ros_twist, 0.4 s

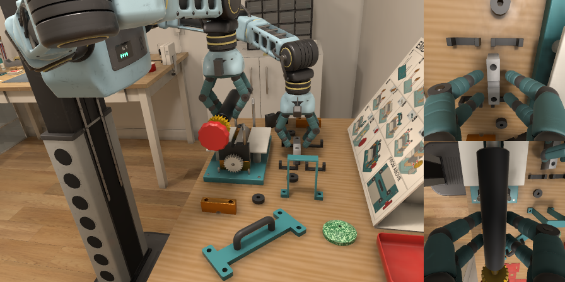R 393 -121 991, 0 0 -100, 100 -1 0, 24, tips 19 -20 129, 19 20 130, -19 20 130, -19 -20 130. L 541 6 854, 0 0 -100, -100 0 0, 28, tips 18 22 131, 19 -22 131, -19 -22 131, -19 22 131. Base. Camera 546 -757 1257, -26 85 -46, 96 24 -10

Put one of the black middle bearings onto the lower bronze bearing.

right_twist: {linear: {x: 0.000, y: 0.000, z: 0.000}, angular: {x: 0.00, y: 0.00, z: 0.00}}
right_gripper: {position: 0.009}
right_thumb: {thumb_x: 0.000, thumb_y: -0.002, thumb_z: 0.004}
right_index: {index_x: 0.000, index_y: 0.000, index_z: -0.003}
right_middle: {middle_x: 0.000, middle_y: 0.000, middle_z: -0.005}
right_ring: {ring_x: 0.000, ring_y: 0.000, ring_z: 0.000}
left_twist: {linear: {x: -0.042, y: 0.126, z: 0.045}, angular: {x: 0.00, y: -0.01, z: 1.39}}
left_gripper: {position: 0.029}
left_thumb: {thumb_x: 0.000, thumb_y: 0.000, thumb_z: 0.000}
left_index: {index_x: 0.000, index_y: 0.000, index_z: 0.000}
left_middle: {middle_x: 0.000, middle_y: 0.000, middle_z: 0.000}
left_ring: {ring_x: 0.000, ring_y: 0.000, ring_z: 0.000}
cmd_vel: {linear: {x: 0.000, y: 0.000}, angular: {z: 0.000}}
